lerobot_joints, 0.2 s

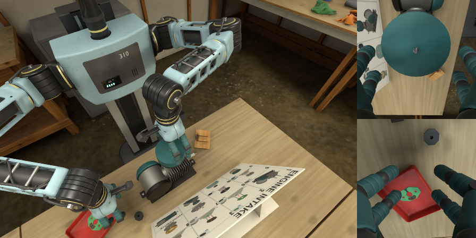R joints 106 51 -112 104 97 -79 58, 473 -227 122, -1 0 -100, 99 -14 -1, 42, tips 18 -29 131, 19 29 131, -19 29 131, -19 -29 131. L joints 106 20 -92 93 105 -93 73, 445 20 235, 0 0 -100, -100 0 0, 100, tips 19 58 131, 19 -58 131, -19 -58 131, -19 58 131. Torso joints 655. Base. Camera 706 -87 723, -54 28 -79, 54 84 -7
{"right_j1.pos": 105.6, "right_j2.pos": 51.3, "right_j3.pos": -112.5, "right_j4.pos": 103.8, "right_j5.pos": 97.3, "right_j6.pos": -78.5, "right_j7.pos": 57.9, "right_grip.pos": 37, "right_thumb_x.pos": 18.3, "right_thumb_y.pos": -28.8, "right_thumb_z.pos": 131.2, "right_index_x.pos": 18.6, "right_index_y.pos": 29.0, "right_index_z.pos": 131.1, "right_middle_x.pos": -18.6, "right_middle_y.pos": 28.5, "right_middle_z.pos": 131.0, "right_ring_x.pos": -18.6, "right_ring_y.pos": -28.8, "right_ring_z.pos": 130.8, "left_j1.pos": 105.6, "left_j2.pos": 20.2, "left_j3.pos": -91.5, "left_j4.pos": 93.2, "left_j5.pos": 104.7, "left_j6.pos": -92.8, "left_j7.pos": 73.0, "left_grip.pos": 90, "left_thumb_x.pos": 19.0, "left_thumb_y.pos": 58.2, "left_thumb_z.pos": 131.1, "left_index_x.pos": 18.6, "left_index_y.pos": -58.0, "left_index_z.pos": 131.1, "left_middle_x.pos": -18.6, "left_middle_y.pos": -58.2, "left_middle_z.pos": 131.4, "left_ring_x.pos": -18.6, "left_ring_y.pos": 58.3, "left_ring_z.pos": 131.4, "t1.pos": 654.7, "forward.pos": 0.0, "left.pos": 0.0, "turn_left.pos": 0.0}

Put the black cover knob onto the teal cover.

{"right_j1.pos": 100.9, "right_j2.pos": 44.7, "right_j3.pos": -114.2, "right_j4.pos": 96.5, "right_j5.pos": 95.7, "right_j6.pos": -72.9, "right_j7.pos": 60.4, "right_grip.pos": 37, "right_thumb_x.pos": 18.3, "right_thumb_y.pos": -29.0, "right_thumb_z.pos": 131.2, "right_index_x.pos": 18.6, "right_index_y.pos": 28.7, "right_index_z.pos": 131.1, "right_middle_x.pos": -18.6, "right_middle_y.pos": 28.6, "right_middle_z.pos": 130.8, "right_ring_x.pos": -18.6, "right_ring_y.pos": -28.8, "right_ring_z.pos": 130.6, "left_j1.pos": 106.6, "left_j2.pos": 32.6, "left_j3.pos": -91.0, "left_j4.pos": 102.7, "left_j5.pos": 105.4, "left_j6.pos": -94.6, "left_j7.pos": 70.4, "left_grip.pos": 89, "left_thumb_x.pos": 19.0, "left_thumb_y.pos": 58.8, "left_thumb_z.pos": 131.1, "left_index_x.pos": 18.6, "left_index_y.pos": -58.8, "left_index_z.pos": 131.0, "left_middle_x.pos": -18.6, "left_middle_y.pos": -58.6, "left_middle_z.pos": 131.4, "left_ring_x.pos": -18.6, "left_ring_y.pos": 59.1, "left_ring_z.pos": 131.4, "t1.pos": 654.6, "forward.pos": 0.0, "left.pos": 0.0, "turn_left.pos": 0.0}
